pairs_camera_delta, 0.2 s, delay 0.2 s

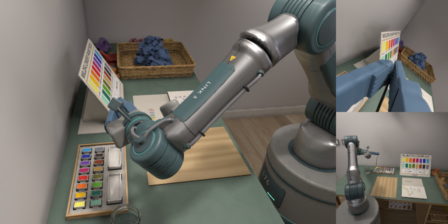R -124 -19 674, -42 -37 83, 86 -47 22, 1. Base. Camera 671, 4 -83 -55

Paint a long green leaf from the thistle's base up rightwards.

position x=-25 y=+41 z=-87 rotation rx=-0.8 ry=-9.5 rz=-2.5 grip=-1 | base forward=+0 left=+0 turn_left=+0.0
